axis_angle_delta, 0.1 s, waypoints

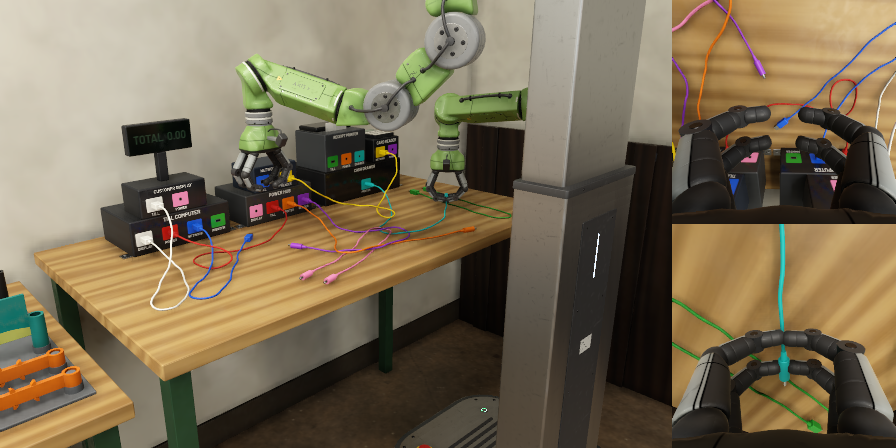R 328 -154 27, 0 0 -100, 79 62 0, 0, tips 19 -5 130, 18 5 129, -18 10 130, -18 -11 130. L 425 385 145, 0 0 -100, -1 100 0, 27, tips 18 21 131, 18 -21 131, -18 -21 131, -18 21 131. Base. Camera -666 1097 477, 72 -62 -31, -65 -76 -2

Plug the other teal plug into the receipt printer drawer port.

right position: 0.1 0.1 0.1; rotation: -0.03 0.17 0.98 0.3; thumb: -0.1 2.6 -2.6; index: 0.0 -3.6 -3.8; middle: 0.0 -3.9 -4.0; ring: 0.0 4.1 -4.1
left position: 0.0 0.1 0.0; rotation: -0.56 -0.69 -0.47 0.3; gripper: 2.7; thumb: 0.0 0.1 0.0; index: 0.0 -0.1 0.0; middle: 0.0 -0.1 0.0; ring: 0.0 0.1 0.0
base: 0.0 0.0 0.0
